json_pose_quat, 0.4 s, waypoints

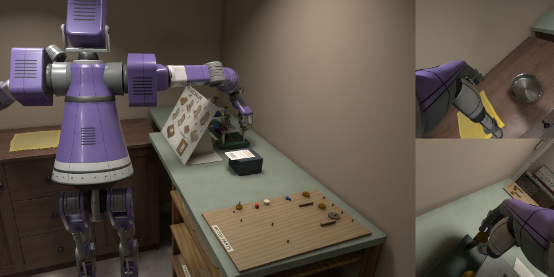R 294 -686 109, 0 0 -100, -87 -48 0, 20, tips 13 29 124, 24 65 125, 7 64 125, -10 42 57. L 496 175 245, 0 0 -100, -100 0 0, 96, tips 15 12 123, 21 -106 124, 4 -106 125, -13 -107 122. Base. Camera -1251 -187 725, 90 -18 -39, -18 -98 4
{"right": {"position": [0.294, -0.686, 0.109], "rotation": [0.002, 0.862, -0.508, -0.002], "gripper": 0.020, "thumb": [0.013, 0.029, 0.124], "index": [0.024, 0.065, 0.125], "middle": [0.007, 0.064, 0.125], "ring": [-0.010, 0.042, 0.057]}, "left": {"position": [0.496, 0.175, 0.245], "rotation": [0.000, -0.707, 0.707, 0.000], "gripper": 0.096, "thumb": [0.015, 0.012, 0.123], "index": [0.021, -0.106, 0.124], "middle": [0.004, -0.106, 0.125], "ring": [-0.013, -0.107, 0.122]}, "base": [0.000, 0.000, 0.000]}

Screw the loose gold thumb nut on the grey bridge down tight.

{"right": {"position": [0.293, -0.687, 0.109], "rotation": [0.000, 0.983, -0.185, -0.001], "gripper": 0.023, "thumb": [0.013, 0.028, 0.124], "index": [0.024, 0.067, 0.125], "middle": [0.007, 0.065, 0.125], "ring": [-0.010, 0.041, 0.057]}}
